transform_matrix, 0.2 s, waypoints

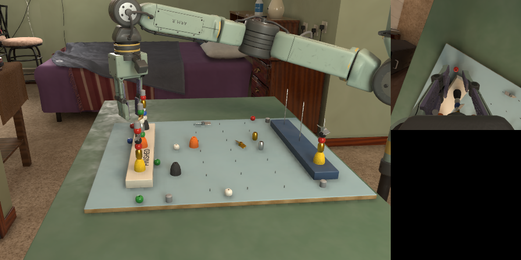R 871 -116 62, 0 0 -100, -86 -51 0, 28. Base. Camera 774 783 355, -7 -93 -37, -100 8 0
matrix: 0.508 -0.861 0.004 0.871 -0.861 -0.508 0.000 -0.116 0.003 -0.004 -1.000 0.062; gripper: 0.028
base: 0.000 0.000 0.000

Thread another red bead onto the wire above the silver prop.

matrix: 0.509 -0.861 0.004 0.870 -0.861 -0.509 0.000 -0.115 0.002 -0.004 -1.000 0.050
